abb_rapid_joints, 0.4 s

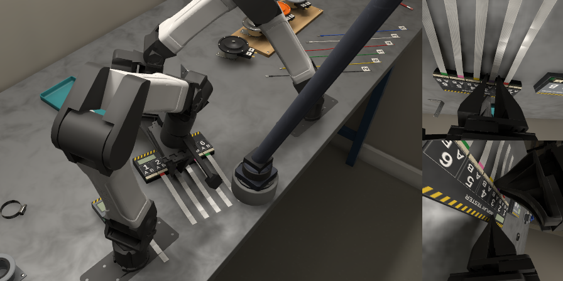R joints 47 34 98 34 37 15, 219 80 29, -49 64 -59, -37 46 81, 0. L joints 71 -13 139 43 107 55, 145 99 19, 33 -7 -94, 24 97 1, 20. Camera -344 552 795, 46 -53 -71, -73 -68 4
T_ROB_R: MoveAbsJ [47.0,34.3,98.2,34.4,37.2,15.1], vmax, fine, tool0;
T_ROB_R: g_MoveTo 0.0;
T_ROB_L: MoveAbsJ [71.1,-12.6,138.6,43.3,107.0,55.3], vmax, fine, tool0;
T_ROB_L: g_MoveTo 20.0;

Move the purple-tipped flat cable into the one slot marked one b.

T_ROB_R: g_MoveTo 0.3;
T_ROB_L: MoveAbsJ [71.1,-12.1,138.5,43.2,106.8,55.3], vmax, fine, tool0;
T_ROB_L: g_MoveTo 7.8;
